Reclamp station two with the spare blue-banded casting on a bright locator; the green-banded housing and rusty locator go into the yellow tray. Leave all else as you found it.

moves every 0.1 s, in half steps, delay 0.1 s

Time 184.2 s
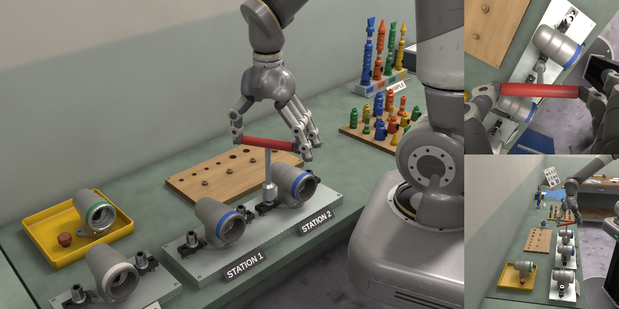C530 R514631489500600500592500460113t500428676i530598676m500564678r470595676e568504430

R500500500t500526501m500460497
R500502500500502500500t500511501m500483500
Rt500499500m500501500
R500502500t500498500m500502500
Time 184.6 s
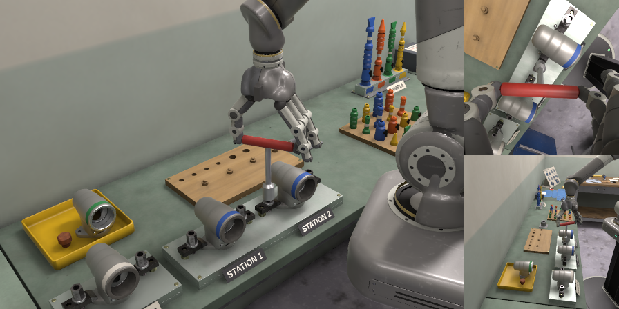C530 R514631489500600500592500460114t500428676i530598676m500565678r470595676e568504430

Rt500497500m500502500
Rt500496501m500503501
Rt500492501i500511494m500514500r500512494
Rt500490500i500516490r500520489
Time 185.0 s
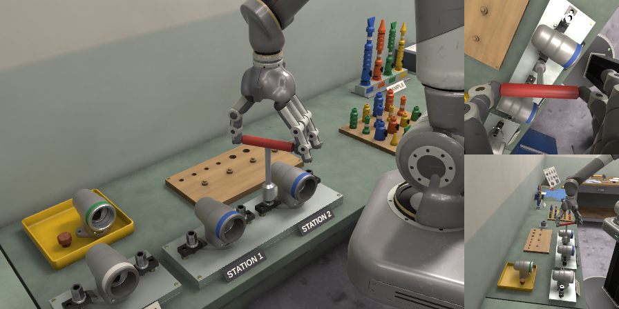C530 R514631489500600500592500460123t500423676i530598675m500569678r470595676e568504430

Rt500494500i500516490m500509500r500520488
R498500496t500499500i500514490r500516489
R493498487t500501500i500512490r500512491
R491498475i500509492r500508493
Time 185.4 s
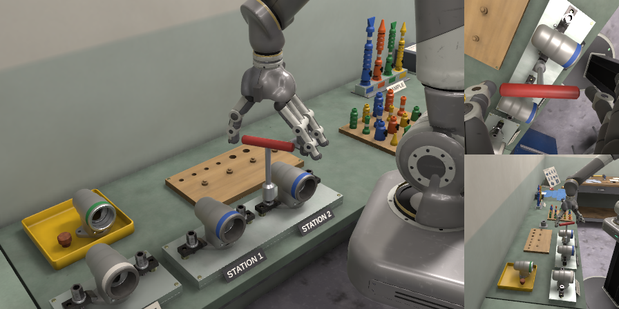C530 R514631489500600500592500460141t500417676i530617664m500581678r470618663e568504430

R498498456i500506495r500505496
R516500454500494500500
R542500476500478500500
R554500507499466501500
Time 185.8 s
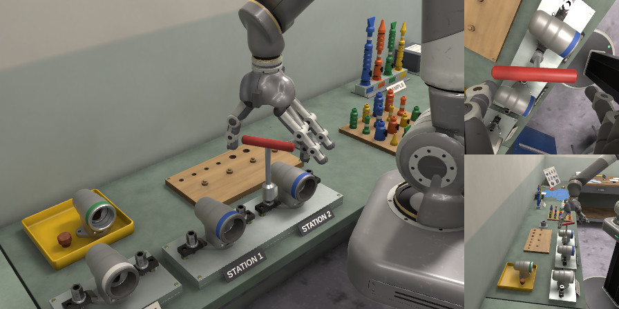C530 R516631481500600501593500464140t500417676i530625657m500581678r470625657e574503425

R541500541499464501500
R523500566499462499500
R519502579500462497500
R532502580500464500500
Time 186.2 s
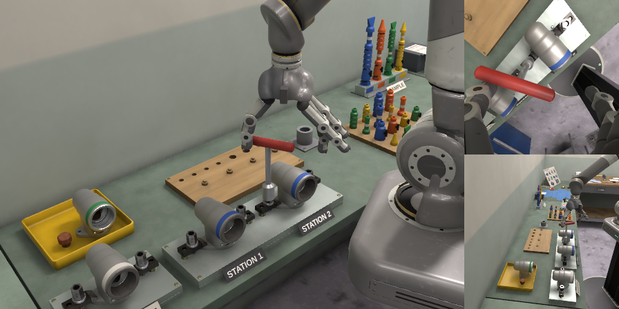C530 R523631491500600500600500492140t500417676i530624657m500581678r470625657e571504429

R553500572500464500500
R566498555501462499500
R569500529503462500500
R562500499501464501500
